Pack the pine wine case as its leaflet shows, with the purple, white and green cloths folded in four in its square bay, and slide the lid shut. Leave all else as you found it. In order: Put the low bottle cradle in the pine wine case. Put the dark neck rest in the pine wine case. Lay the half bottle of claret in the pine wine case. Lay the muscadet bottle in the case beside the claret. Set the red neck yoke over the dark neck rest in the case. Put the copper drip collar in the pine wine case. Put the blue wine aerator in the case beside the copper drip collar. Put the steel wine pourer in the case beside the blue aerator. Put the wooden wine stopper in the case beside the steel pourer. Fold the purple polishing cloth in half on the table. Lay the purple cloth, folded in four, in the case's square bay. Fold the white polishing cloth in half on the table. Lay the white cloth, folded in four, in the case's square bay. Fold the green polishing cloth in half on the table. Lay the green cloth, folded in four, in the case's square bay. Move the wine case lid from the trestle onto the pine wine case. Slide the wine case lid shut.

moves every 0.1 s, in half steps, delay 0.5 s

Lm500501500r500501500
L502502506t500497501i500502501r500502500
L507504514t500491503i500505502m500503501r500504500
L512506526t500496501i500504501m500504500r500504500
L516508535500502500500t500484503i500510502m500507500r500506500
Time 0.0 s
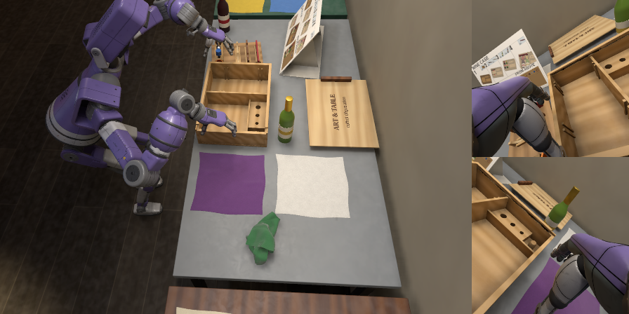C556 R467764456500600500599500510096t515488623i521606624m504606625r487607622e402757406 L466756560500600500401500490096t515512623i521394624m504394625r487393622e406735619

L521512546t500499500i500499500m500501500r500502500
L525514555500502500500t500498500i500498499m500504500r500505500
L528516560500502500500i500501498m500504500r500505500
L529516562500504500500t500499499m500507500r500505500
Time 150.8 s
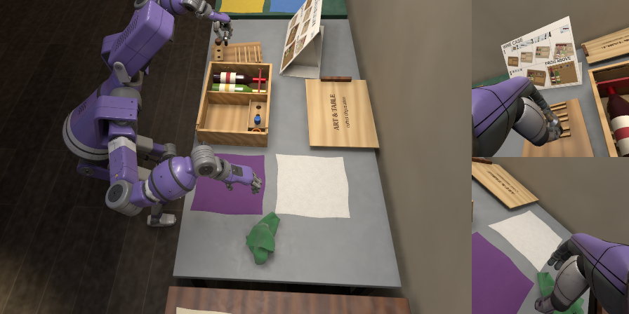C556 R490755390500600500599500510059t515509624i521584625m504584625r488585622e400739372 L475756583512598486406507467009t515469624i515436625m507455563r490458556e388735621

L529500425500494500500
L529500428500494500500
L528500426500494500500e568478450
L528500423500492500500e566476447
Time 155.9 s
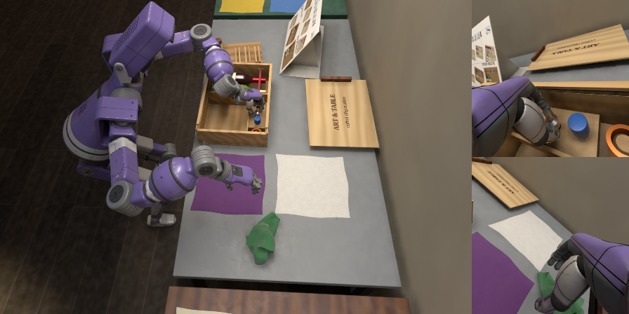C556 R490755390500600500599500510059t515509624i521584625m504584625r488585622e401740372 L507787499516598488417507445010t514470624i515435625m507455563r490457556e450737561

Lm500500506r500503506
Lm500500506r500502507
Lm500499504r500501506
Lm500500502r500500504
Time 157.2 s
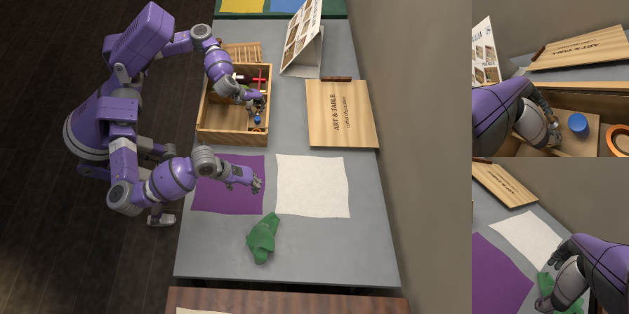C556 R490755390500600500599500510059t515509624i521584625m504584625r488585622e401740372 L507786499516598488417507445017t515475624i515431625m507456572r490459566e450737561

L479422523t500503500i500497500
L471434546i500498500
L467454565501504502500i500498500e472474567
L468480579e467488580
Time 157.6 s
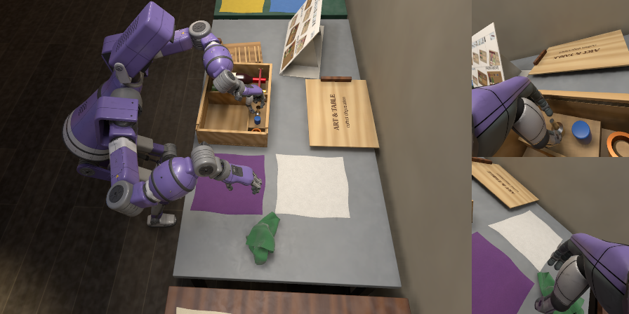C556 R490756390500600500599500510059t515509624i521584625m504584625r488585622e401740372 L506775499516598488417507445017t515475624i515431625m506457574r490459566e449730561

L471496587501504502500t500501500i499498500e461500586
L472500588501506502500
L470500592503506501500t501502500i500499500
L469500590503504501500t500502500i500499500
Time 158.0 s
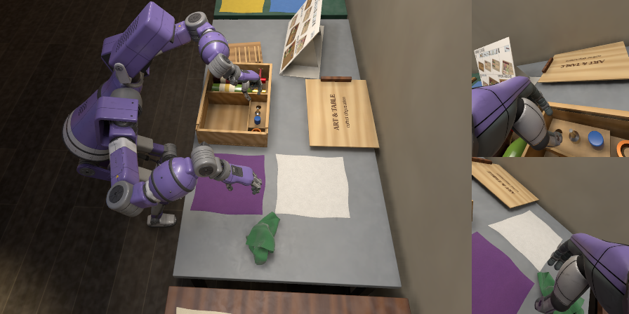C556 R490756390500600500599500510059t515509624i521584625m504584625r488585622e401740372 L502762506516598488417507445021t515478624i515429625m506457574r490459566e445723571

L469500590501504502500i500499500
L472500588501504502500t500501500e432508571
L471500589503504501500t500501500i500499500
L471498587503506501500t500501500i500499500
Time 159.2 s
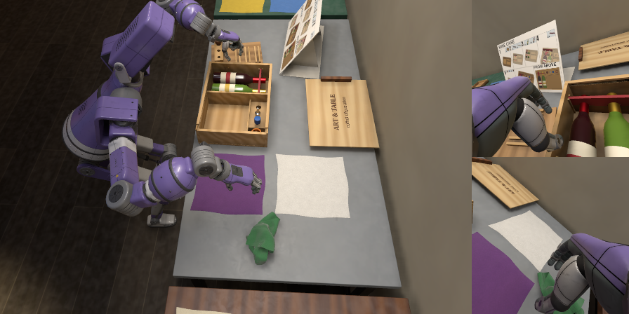C556 R490756390500600500599500510059t515509624i521584625m504584625r488585622e401740372 L482760564514598490411508455027t515482624i515424625m506457574r490459566e403732616

L471500587502504499500t501502500
L472500588502504499500
L470502592503506501500t500502500i500499500
L469506588
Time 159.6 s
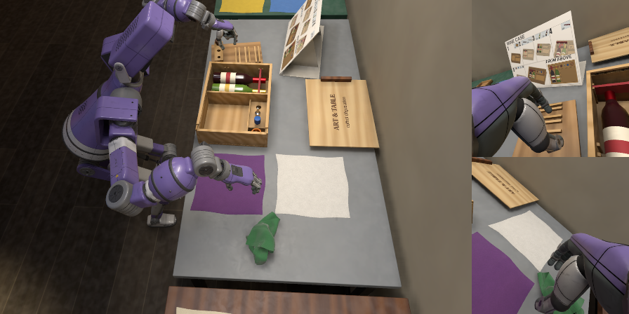C556 R490756390500600500599500510059t515509624i521584625m504584625r488585622e401740372 L475760587513599490409508459028t515483624i515423625m506457574r490459566e386737622

L473522578500504500500i500499500e451514499
L476548564e456518496
Re500498500 L479562548e461518495
L486562529
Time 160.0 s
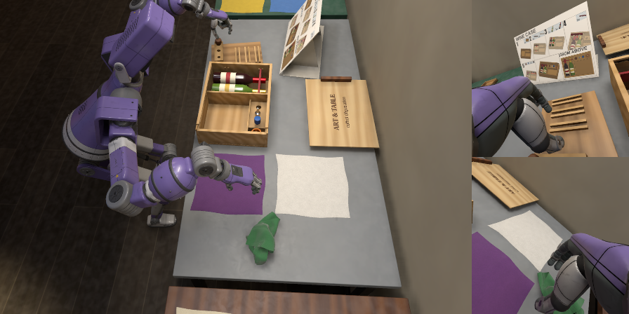C556 R490755390500600500599500510059t515509624i521584625m504584625r488585622e401740372 L469760604513599491408509462030t515484624i515422625m506457574r490459566e371740623

L491554516
L492544510501500502500
L494526506
L498510501
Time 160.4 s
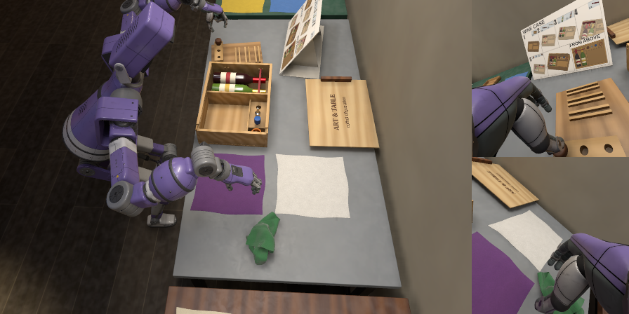C556 R490756390500600500599500510059t515509624i521584625m504584625r488585622e401740372 L463767620512599491407508464032t515485624i515421625m506457574r490459566e361743622

hold
hold
hold
L500506500
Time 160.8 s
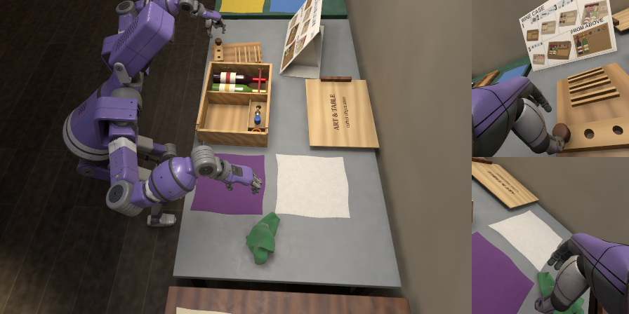C556 R490755390500600500599500510059t515509624i521584625m504584625r488585622e401740372 L461778624512599491407508464032t515485624i515421625m506457574r490459566e358744621

L500512500t500499500
L500520500
L501524502i500501500
L501528502t500495500i500505500m500500499r500500499
L500528500t500499500i500501500m501500500r500501500
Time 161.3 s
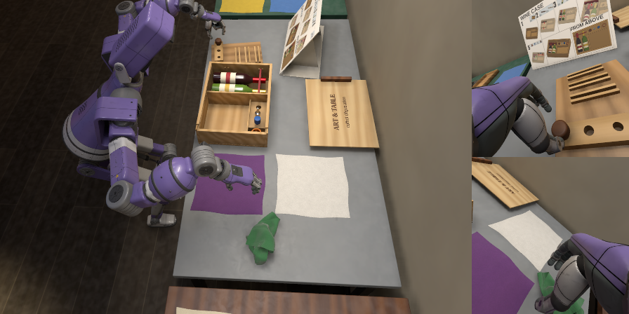C556 R490755390500600500599500510059t515509624i521584625m504584625r488585622e401740372 L461779623512599492407508464032t515485624i515421625m506457574r490459566e358744621

L500524500
L500516500m500500501r500500501
hold
L500502500
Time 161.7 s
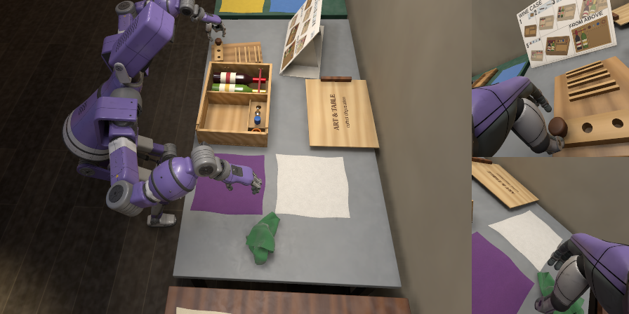C556 R490755390500600500599500510059t515509624i521584625m504584625r488585622e401740372 L461783624512599492407508464031t515485624i515422625m506457574r490459566e357744621

hold
hold
Lt500497500i500503500
Lt500495500i500505500
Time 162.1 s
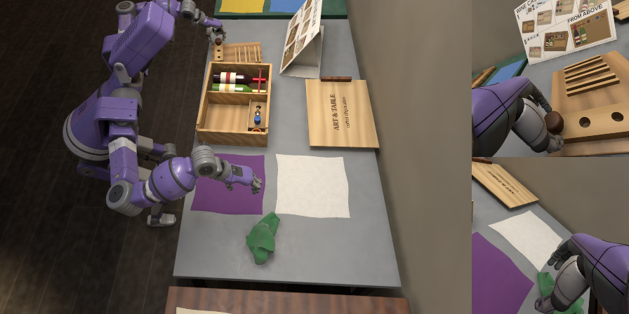C556 R490755390500600500599500510059t515509624i521584625m504584625r488585622e401740372 L461788624512599492407508464029t515483624i515422625m506457574r490460566e357744621

Lt500495500i500505500
Lt500496500i500505500
Lt500496500i500505500
Lt500496500i500505500
Lt500496500i500505500
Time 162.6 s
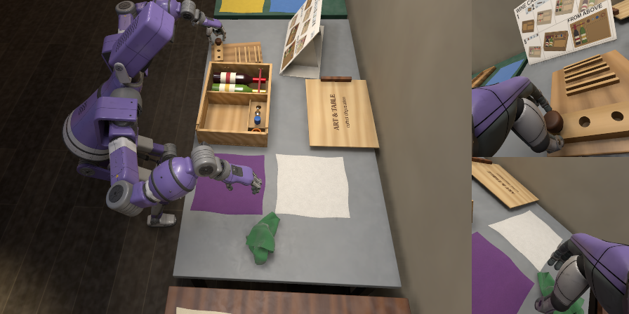C556 R490755390500600500599500510059t515509624i521584625m504584625r488585622e401740372 L461788624512599492407508464026t515482624i515425625m506457574r490460567e357744621

Lt500499500i500501500
Lt500495499i500506499m500500499r500500499
Lt501489497i501512497m500500497r500500497
Lt501485496i502516495
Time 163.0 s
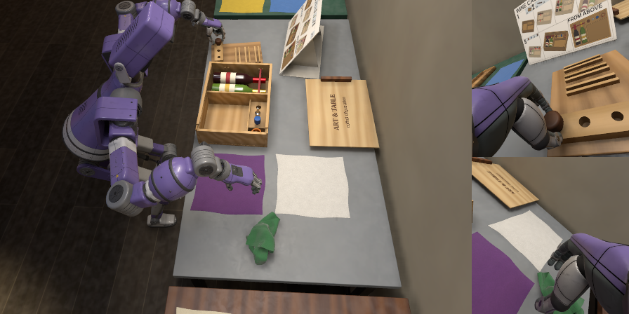C556 R490755390500600500599500510059t515509624i521584625m504584625r488585622e401740372 L461788624512599492407508464018t515477624i515430626m506457574r490460567e357744621

Lt501485496m500500497r500500497
Lt501484496i502516496m500500497r500500497
Lt501483496m500500497r500500497
Li502516496m500500497r500500497
L500498500t501482495i502517495m500500497r500500497
L500488500m500500497
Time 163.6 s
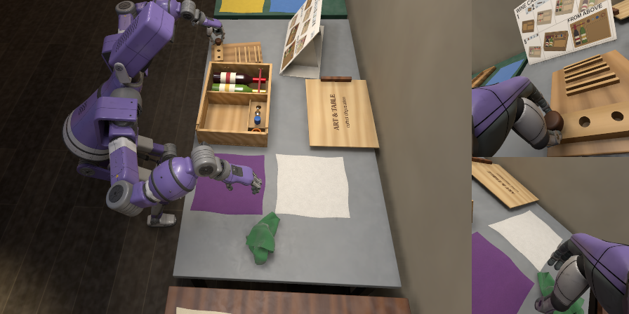C556 R490755390500600500599500510059t515509624i521584625m504584625r488585622e401740372 L461788624512599492407508464016t515475624i515433625m506457572r490460564e357744621

L500476500m500500497r500499497
L500460500t502483496m500500497
L500450500
L504436499m500499498r500499499
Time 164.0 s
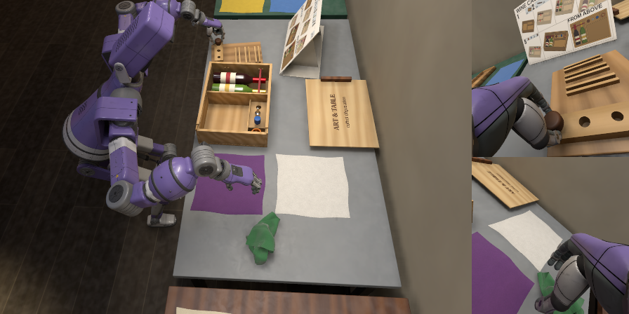C556 R490755390500600500599500510059t515509624i521584625m504584625r488585622e401740372 L461788624512599492407508464016t515475624i515433625m506457568r490460560e357744621

L507424500
L511418498
L513422491
L520438472
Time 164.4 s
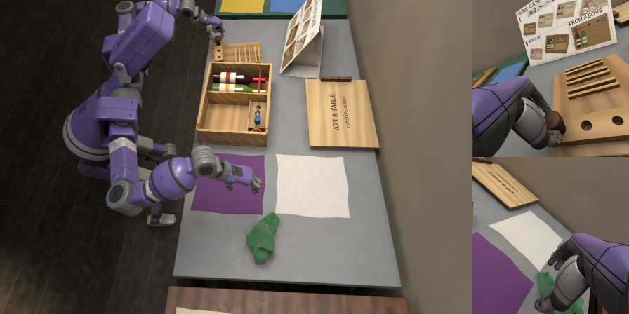C556 R490755390500600500599500510059t515509624i521584625m504584625r488585622e401740372 L461781624512599492407508464016t515475624i515433625m506457564r490459557e358743621

L526454452500498500500
L529474435500496500500
L531490427502496499500
L529500425500496500500
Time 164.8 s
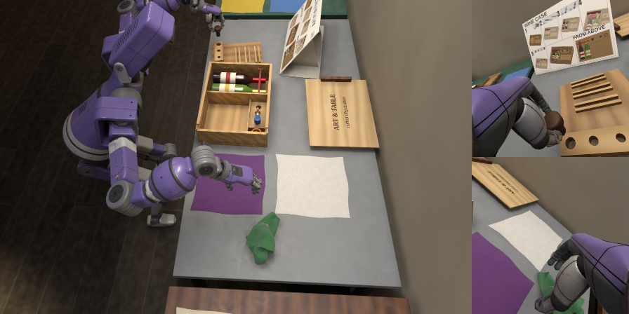C556 R490755390500600500599500510059t515509624i521584625m504584625r488585622e401740372 L463765623512599491407508464016t515475624i515433625m506456563r490458556e363742622

L529500425500496500500
Re501500502 L529500425500496500500e553482496
L531500424500496500500
L529498425t500483495m500499500r500499499
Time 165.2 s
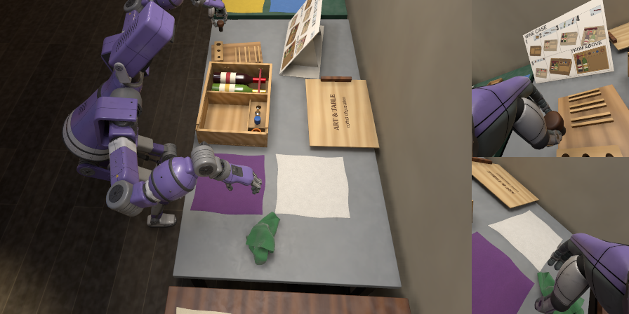C556 R490755390500600500599500510059t515509624i521584625m504584625r488585622e401740372 L468756612512599492408508462016t515475624i515433625m506456563r490458556e373739623

L528502426500496500500
L529500425500496500500
L531500424500496500500
L531500424500496500500e570480472
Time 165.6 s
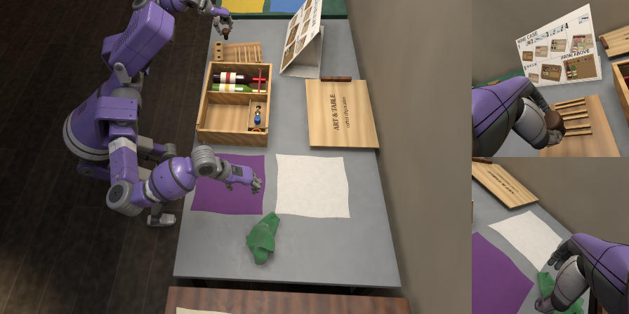C556 R490755390500600500599500510059t515509624i521584625m504584625r488585622e401740372 L475756596513599493409509459016t515475624i515433625m506456563r490458556e384736622

L529500425500496500500e565478471
L529498428499496498500e563482468
L529500425e564484462
L529502425500496500500e565484457
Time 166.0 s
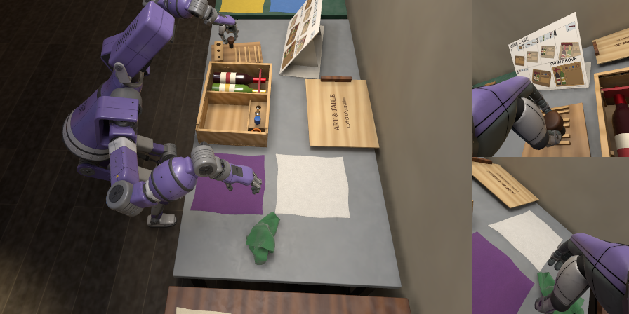C556 R490755390500600500599500510059t515509624i521584625m504584625r488585622e401740372 L481756579513599493410509457017t514475624i515433625m506455563r490457555e399733618

L529500425500496500500e565482450
L529500425500496500500
L529500425500496500500
L528500426500496500500
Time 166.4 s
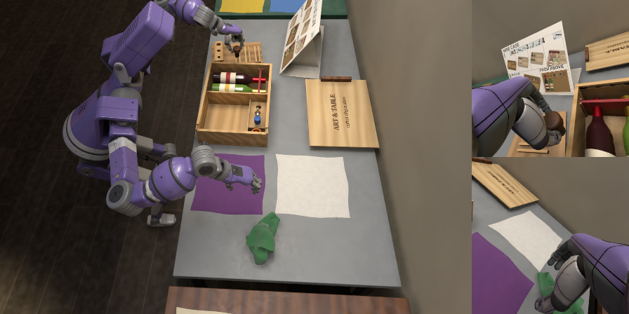C556 R490756390500600500599500510059t515509624i521584625m504584625r488585622e401740372 L489756561514599493412509454017t514475624i515433625m506455563r490457555e414728610

L529500425
L529500425499496498500e546486436
L529500425e543484431
L529498425502496499500
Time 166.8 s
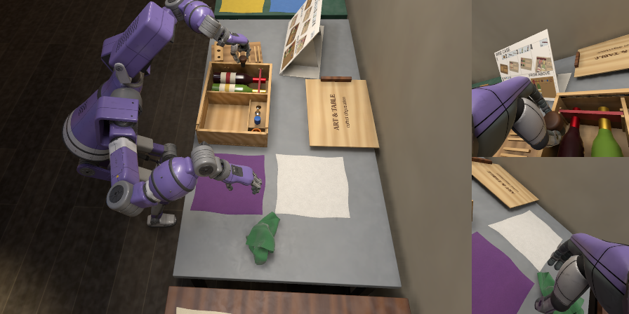C556 R490755390500600500599500510059t515509624i521584625m504584625r488585622e401740372 L494756546513599494413509451017t514475624i515433625m506455563r490457555e428725599

L529502428500496500500
L527514429499496498500
L524530438
L516552463e519520463
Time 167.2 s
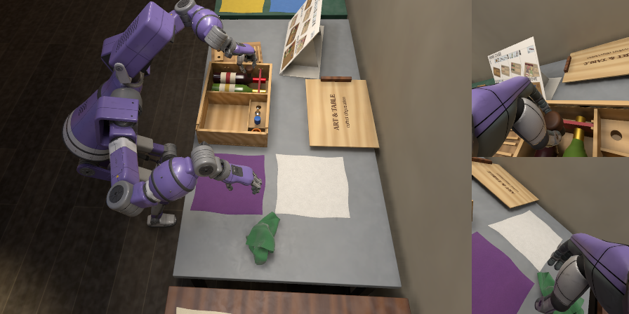C556 R490755390500600500599500510059t515509624i521584625m504584625r488585622e401740372 L501756530514599494415509449017t514475624i515433625m506455563r490457555e438722584

L507570486500500500500e511528488
L501568497t502483496
L497558499
L498540501
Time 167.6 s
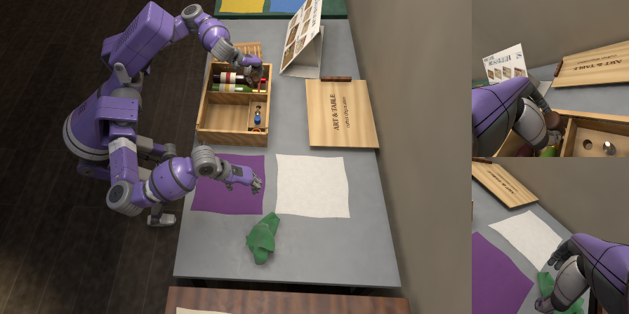C556 R490756390500600500599500510059t515509624i521584625m504584625r488585622e401740372 L507758514514599495416509446017t514475624i515433625m506455563r490457555e446724569

L500530500
L500516500
hold
hold
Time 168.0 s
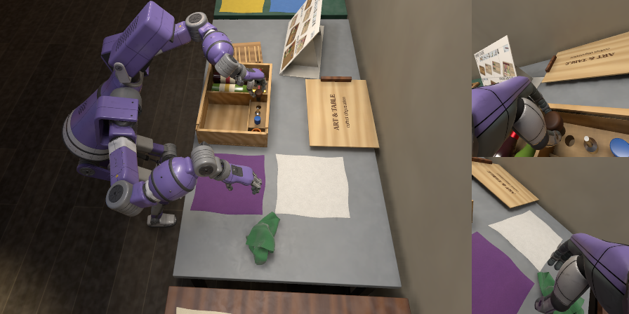C556 R490756390500600500599500510059t515509624i521584625m504584625r488585622e401740372 L508774510514599495416509446017t514475624i515433625m506455563r490457555e447730568

hold
hold
L501502502
L501504502
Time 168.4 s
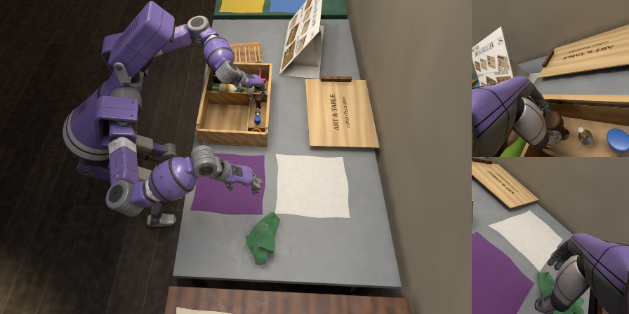C556 R490755390500600500599500510059t515509624i521584625m504584625r488585622e401740372 L508778510514599495416509446017t514475624i515433625m506455563r490457555e448732568

L499508503497500499500
L499510503494500499500
L499512503
L501514502497500499500
L500516500497500499500
L500516500
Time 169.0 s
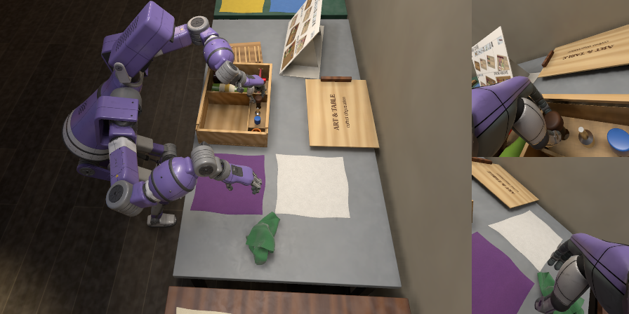C556 R490755390500600500599500510059t515509624i521584625m504584625r488585622e401740372 L508779511514599494416509446017t514475624i515433625m506455563r490457555e448733569

L500516500e500500500
L500516500
L500514500
L500512500
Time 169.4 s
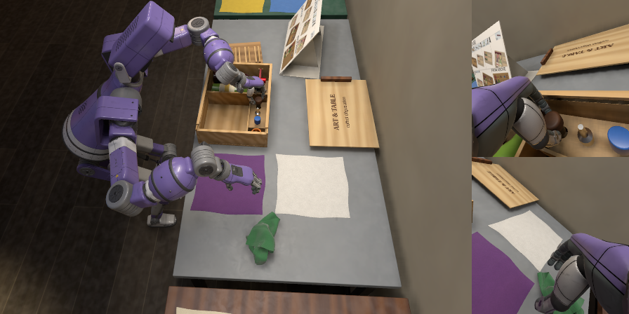C556 R490755390500600500599500510059t515509624i521584625m504584625r488585622e401740372 L508782511515599491416508446017t514475624i515433625m506455563r490457555e447735570

L500508500
L500510500
hold
hold
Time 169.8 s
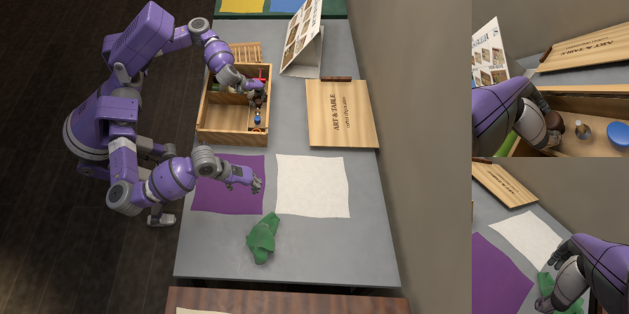C556 R490755390500600500599500510059t515509624i521584625m504584625r488585622e401740372 L508785511515598491416508446017t514475624i515433625m506455563r490457555e447736570

hold
L499504503
L498500501
hold
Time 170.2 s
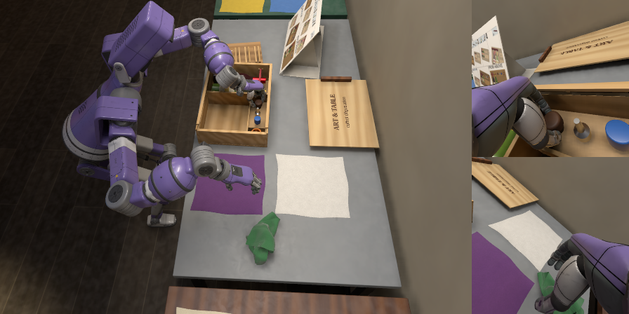C556 R490755390500600500599500510059t515509624i521584625m504584625r488585622e401740372 L508785511515598491416508446016t514475624i515433625m506455562r490457555e448736570

hold
Lt502487497i502513497
Lt501496499i501504499
Lt500501500i500499500
Li500499500
Lt500502500i500499500
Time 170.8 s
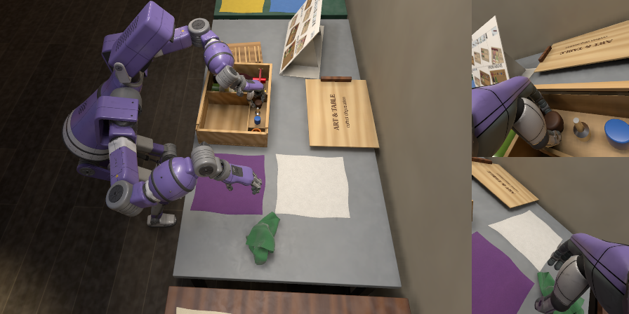C556 R490756390500600500599500510059t515509624i521584625m504584625r488585622e401740372 L508785511515599491416508446017t514475624i515433625m506455563r490457555e448736570

Lt500502500i500498500
Lt500503500i500497500
Lt500502500
hold
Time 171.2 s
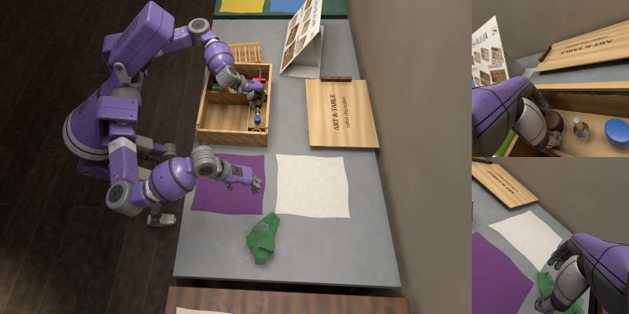C556 R490755390500600500599500510059t515509624i521584625m504584625r488585622e401740372 L508785511515599491416508446019t515477624i515431625m506455563r490457555e448736570

hold
hold
hold
L499490503
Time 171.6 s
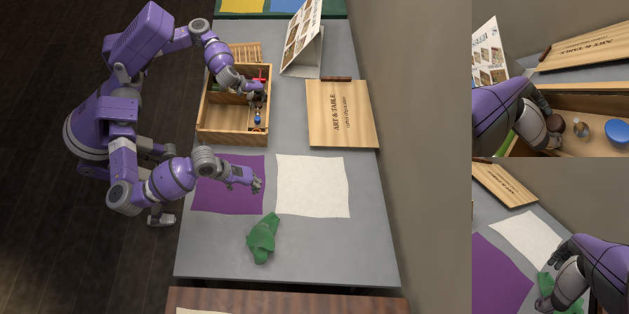C556 R490755390500600500599500510059t515509624i521584625m504584625r488585622e401740372 L508785511515599491416508446023t514479624i515428625m506455563r490457555e448736570

L498476501
L498460501m500501502r500501502
L496450501t500501500i500499500m500502506r500501505
L489434502m500502507r500501505
Re500502500 L481428508i500498500m500501507r500501505e489458509
L473426513501506502500m500500506r500501505e485456517
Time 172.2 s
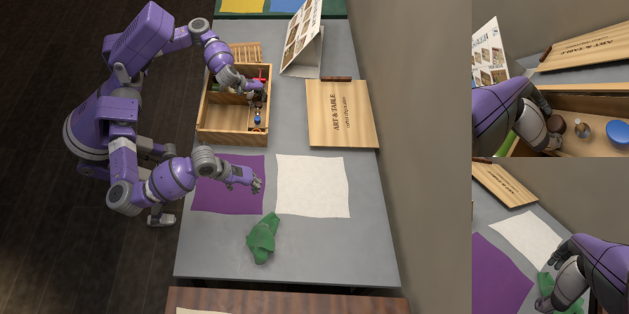C556 R490755390500600500599500510059t515509624i521584625m504584625r488585622e401740372 L508782511515599491416507446024t514479624i515428626m506455563r490457555e447735570

L465434516504512502500t501501500m500500502r500501505e480462528
L464454519507520503500m500500502r500501504
L466474520509524503500t500502500i500499500m500499502
L468488521508526504500
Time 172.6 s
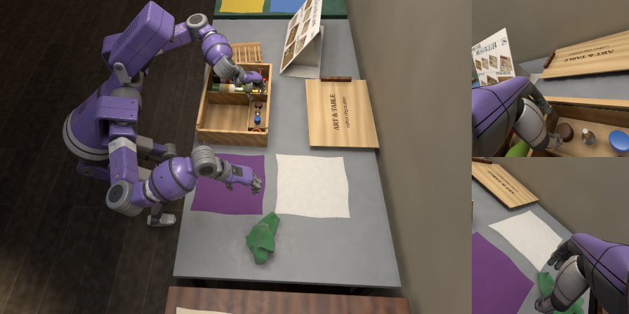C556 R490756390500600500599500510059t515509624i521584625m504584625r488585622e401740372 L505767512515599491416508446024t514480624i515426626m506457571r490458561e446729572

L470492520508526504500t500502500
L469492518509526503500
L469492518509526503500i500499500
L473492518507522503500
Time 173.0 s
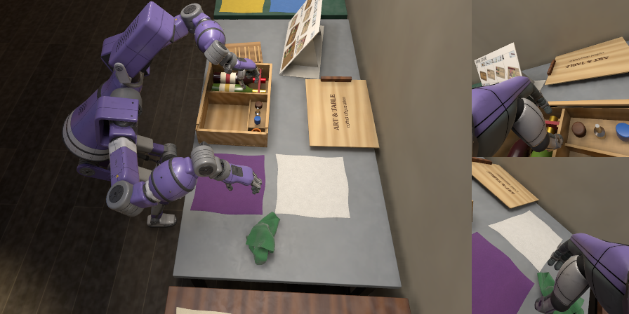C556 R490755390500600500599500510059t515509624i521584625m504584625r488585622e401740372 L497759517512599494408508461026t515481624i515425626m506457574r490460566e441723579

L478494514505518504500
L485496510505514504500
L490496507504510502500
hold
